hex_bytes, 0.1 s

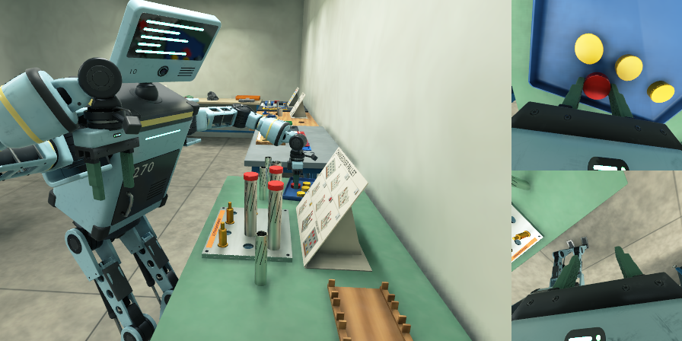R -276 226 609, 1 100 1, -40 1 -92, 65. L 199 523 1483, -1 100 0, -4 0 -100, 45. Base. Camera 542, 0 29 96, 100 -2 0

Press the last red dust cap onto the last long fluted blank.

80080080080080080069B7FA80D75A800800800AEB800800800
